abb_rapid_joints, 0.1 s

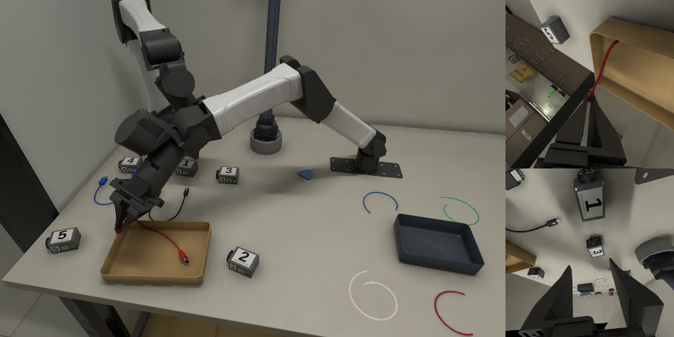R joints 40 -32 133 57 69 -44, 187 -150 105, 3 50 -86, -100 4 -2, 65. L joints 55 52 52 24 106 48, 453 -228 91, 66 -46 -59, 17 86 -48, 7. Camera 803 100 565, -76 -14 -63, -17 99 0
T_ROB_R: MoveAbsJ [39.8,-32.2,132.7,57.5,68.6,-43.9], vmax, fine, tool0;
T_ROB_R: g_MoveTo 64.8;
T_ROB_L: MoveAbsJ [54.6,52.2,51.8,23.8,105.8,48.5], vmax, fine, tool0;
T_ROB_L: g_MoveTo 7.1;

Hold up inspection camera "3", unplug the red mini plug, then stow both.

T_ROB_L: MoveAbsJ [53.5,58.8,43.8,28.4,105.8,56.5], vmax, fine, tool0;
T_ROB_L: g_MoveTo 0.0;
